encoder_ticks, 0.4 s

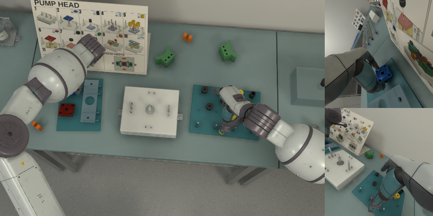R joints 130 61 -79 122 79 -67 54, 688 -153 154, -5 22 -97, 97 25 1, 85, tips 21 -14 152, 22 129 153, 9 54 93. L joints -24 146 37 81 103 -102 117, 756 420 37, -40 -3 -91, 10 -100 -1, 31, tips 22 -23 153, 22 -92 154, 8 -55 79. Torso joints 292. Base. Camera 250 21 1437, 32 2 -95, 8 -100 1
3524,2745,1148,3434,2947,1280,2658,85,21,-14,152,22,129,153,9,54,93,1771,3704,2471,2969,3217,884,3380,31,22,-23,153,22,-92,154,8,-55,79,292,0,0,2048

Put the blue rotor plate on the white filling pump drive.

3524,2746,1148,3435,2947,1281,2657,66,22,-1,153,22,110,154,9,54,93,1841,3703,2482,3054,3177,897,3348,15,24,-52,147,26,-63,147,8,-55,79,292,0,0,2048
